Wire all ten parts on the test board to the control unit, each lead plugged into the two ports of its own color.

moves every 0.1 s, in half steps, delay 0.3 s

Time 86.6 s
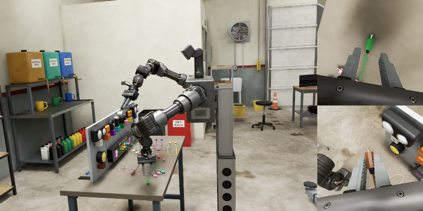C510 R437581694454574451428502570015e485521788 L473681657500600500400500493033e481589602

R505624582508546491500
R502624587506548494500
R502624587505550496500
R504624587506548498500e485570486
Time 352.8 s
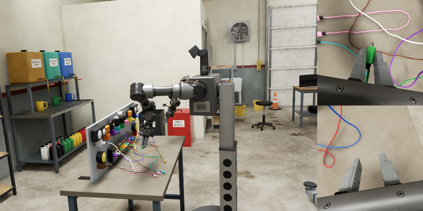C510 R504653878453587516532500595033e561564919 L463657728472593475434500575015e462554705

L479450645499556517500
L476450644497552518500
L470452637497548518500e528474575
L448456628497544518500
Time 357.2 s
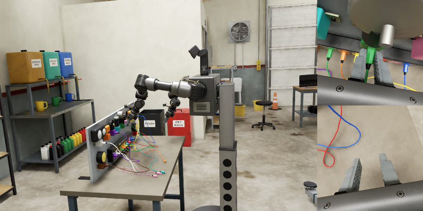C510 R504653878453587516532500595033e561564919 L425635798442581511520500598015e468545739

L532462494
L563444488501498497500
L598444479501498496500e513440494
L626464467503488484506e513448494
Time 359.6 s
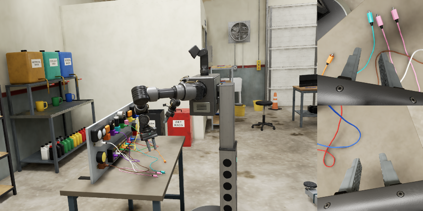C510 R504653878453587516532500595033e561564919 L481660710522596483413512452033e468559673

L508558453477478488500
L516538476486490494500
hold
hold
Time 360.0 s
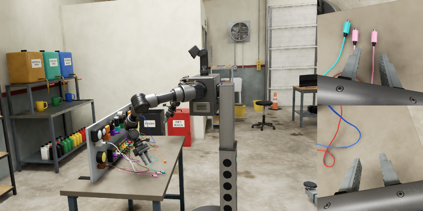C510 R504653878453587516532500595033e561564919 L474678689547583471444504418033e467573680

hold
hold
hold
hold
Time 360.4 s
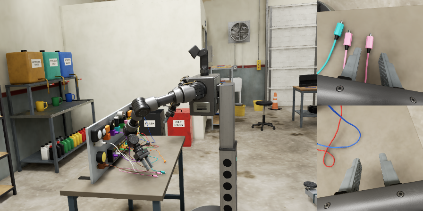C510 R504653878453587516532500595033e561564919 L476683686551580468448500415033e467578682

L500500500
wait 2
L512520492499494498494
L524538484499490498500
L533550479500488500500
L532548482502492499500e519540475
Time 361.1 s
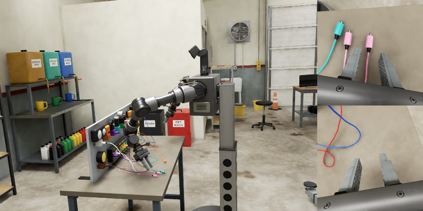C510 R504653878453587516532500595033e561564919 L476683686551580468447500415033e467578682

L525538486
L518526490500498500500
L510512497
L504504499500500500481
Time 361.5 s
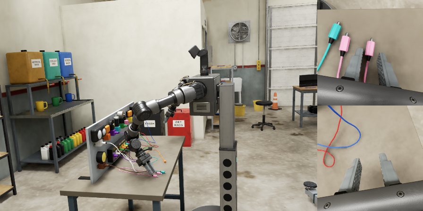C510 R504653878453587516532500595033e561564919 L480690684553580471453500412027e469585679

L500500500500500500500
hold
hold
L500494500
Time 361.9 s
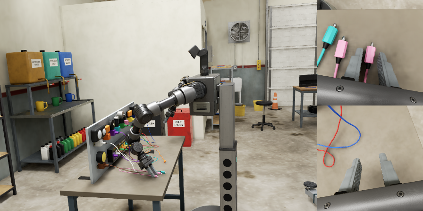C510 R504653878453587516532500595033e561564919 L484695682554580472454500411024e471588678

L499468504503502503500
L499438511506504506500
L501410535514512510500
L502400560519520513500
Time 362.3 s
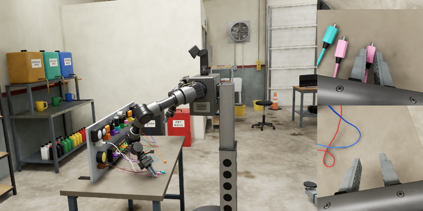C510 R504653878453587516532500595033e561564919 L484695682554580472454500411014e470588678

L503402589524526516500e493426485
L505412608526530515500
L506422618525532513500
L504424620523536512500
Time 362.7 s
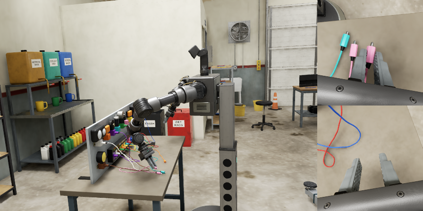C510 R504653878453587516532500595033e561564919 L484682686548584475449503414014e471576669

L504426620523540512500
L504426620523544512500e475444573
L506426620523546512500e479422593
L507426622521546512500e484418602
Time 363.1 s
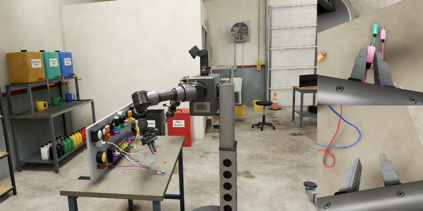C510 R504653878453587516532500595033e561564919 L484663710532593481429510430014e468564674

L507426622518550511500
L507424622516552510500
L506422620514554510500
L508424617511554509500
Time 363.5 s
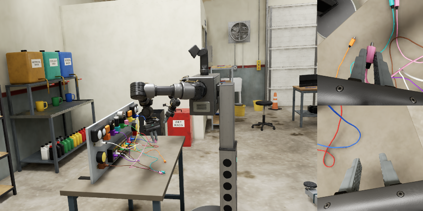C510 R504653878453587516532500595033e561564919 L485648734519597487410512458014e464551691

L508424619511556509500
L508426619509556508500e531432599
L506424620507558508500
L506424620505558509500
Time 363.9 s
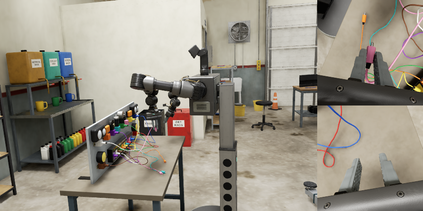C510 R504653878453587516532500595033e561564919 L487633758508599492400507494014e464538711

L508424619506558511500e561424594
L508426619504556511500e573420592
L506424620502556512500e579428590
L506430620502556512500e578450589
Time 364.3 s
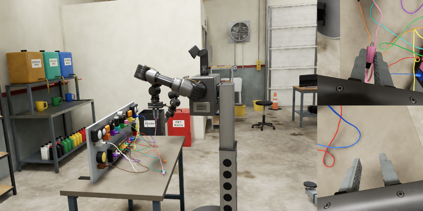C510 R504653878453587516532500595033e561564919 L488620779501600495404502528014e472525731

L493460618500556515500e571478591
L480500611498556515500e556512591
L463556577497554518500
L451602538498552520500
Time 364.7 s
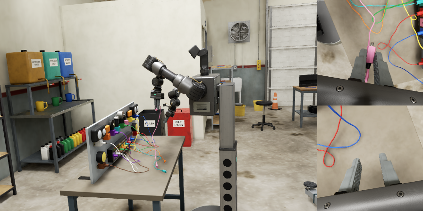C510 R504653878453587516532500595033e561564919 L490605802492600497422495563014e487512749

R497500499 L444628507496550520500
L444634495494546521500e465596522
L447636492493544523500e454622514
L450636493493542525500e452640507
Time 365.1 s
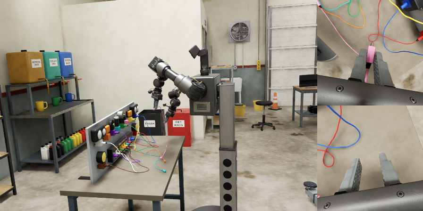C510 R504653879453587516532500595033e561564919 L484611822479598501456490589014e494518764

L448636493492540528500e461646502
L445636492492536528500e468650493
L443634493492532528500e479654488
L437628493492530528500e487654479
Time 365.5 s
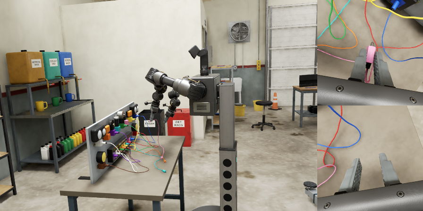C510 R504653878453587516532500595033e561564919 L474637822466594505487490599014e486539768

L424620499494524527500e495646472
L408602506495518525500e504624474
L398568509e507582481
L400532508500502508500
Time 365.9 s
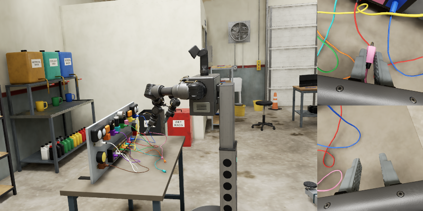C510 R504653878453587516532500595033e561564919 L463662822452587509512496599014e482568767

L416508506
L439500500
L467500496
L488502495500500500500
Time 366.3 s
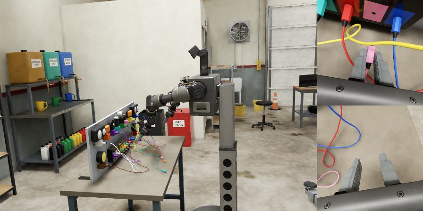C510 R504653878453587516532500595033e561564919 L444676824443581511520500598014e484586764

L499502496
hold
hold
hold
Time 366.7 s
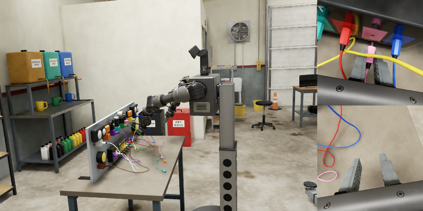C510 R504653878453587516532500595033e561564919 L435676825442581512520500598014e485586765

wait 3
L494500500501500502500
L485500500
L480500502501500502500e503512497
L480500504e505512496
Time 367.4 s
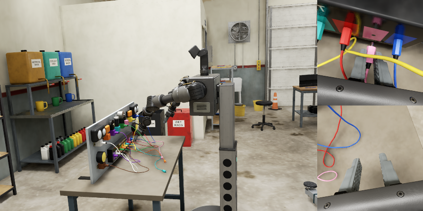C510 R504653878453587516532500595033e561564919 L436676824442581512520500598014e484586764

L482500502501500502500
L480498504
L468498506502500506500
L462500506
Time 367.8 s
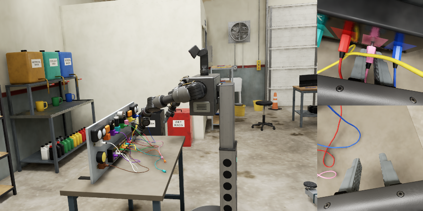C510 R504653878453587516532500595033e561564919 L432676825442581512520500598014e485588764

L464500507502500508500
L462498506
hold
L470500505
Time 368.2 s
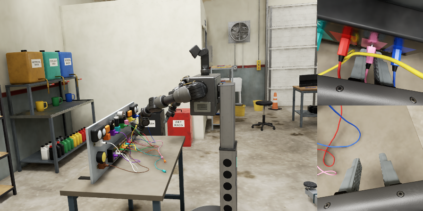C510 R505653878452587516532500595033e561564919 L431676825442581512520500598014e487589766

L490502501503500501500
L504502499502500499500
L506502498
L506502498
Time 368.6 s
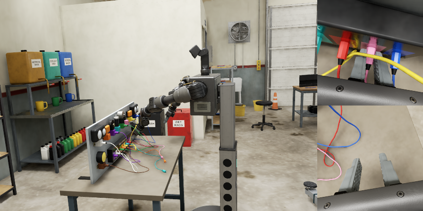C510 R505653878453587516532500595033e561564919 L430676825441580512520500598014e488590766

L506502498
hold
hold
L500500500500500500500
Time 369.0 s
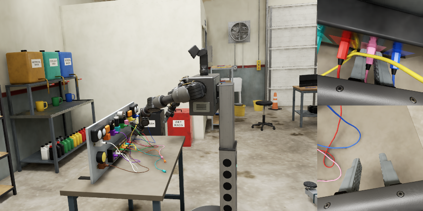C510 R503653879453587516532500595033e561564919 L430676825441580512520500598014e485589765

hold
hold
hold
L500500500
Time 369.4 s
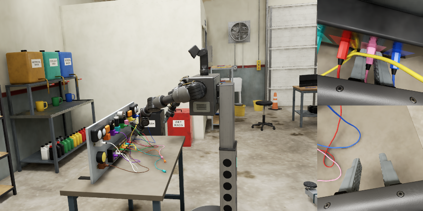C510 R504653878453587516532500595033e561564919 L430676825440579512520500598014e486589765

hold
hold
hold
L500500500500500500513
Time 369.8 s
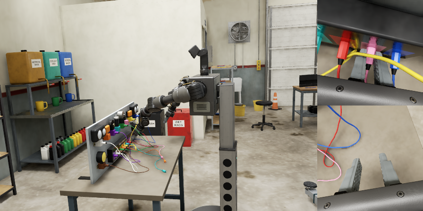C510 R504653878453587516532500595033e561564919 L430676825440579512520500598014e486589765

hold
hold
hold
hold
hold
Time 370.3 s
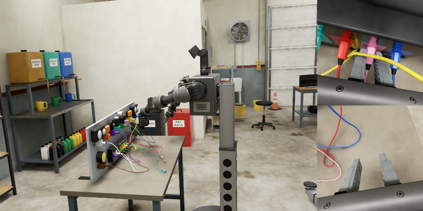C510 R504653878453587516532500595033e561564919 L430676825440579512520500598022e486589765

L504496499
L523478493499500498500
L546456487
L572436475499500498500
L592428465501498496506
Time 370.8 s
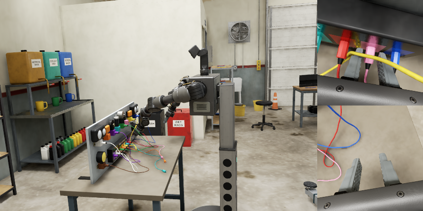C510 R504653878453587516532500595033e561564919 L430675825441579512520500598027e486589765

L607430454504486486500e470456470
L610438451507472475500e481448487
L605448448509464470500e489434499
L595456443509458470500e492424500
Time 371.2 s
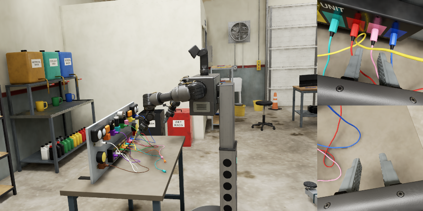C510 R504653878453587516532500595033e561564919 L445663820442581512519499598028e478580758

L586466427507452470500e489422491
Re500500500 L581470410507444468500e484420476
L566478385507434468500e477416453
L549486369507428468500e476416438
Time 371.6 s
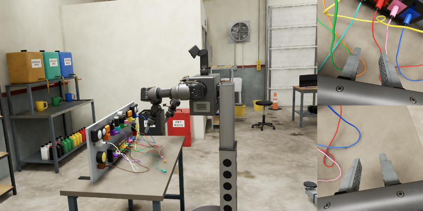C510 R504653879453587516532500595033e561564919 L463654811454589507498491600033e475568755

L533492358504420472500e469440415
L521496355500418475500e469454403
L515500355497416478500e471474394
L514500353493414479500e475486386
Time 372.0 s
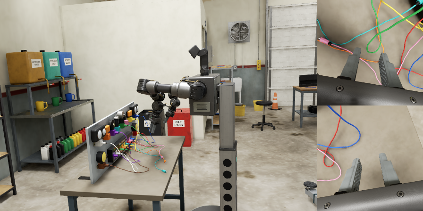C510 R504653878453587516532500595033e561565919 L476650791472596497456490589033e471553747

L515500355488412483500
L515502355483414486500
L516506357478416490500
L517516360474420491500
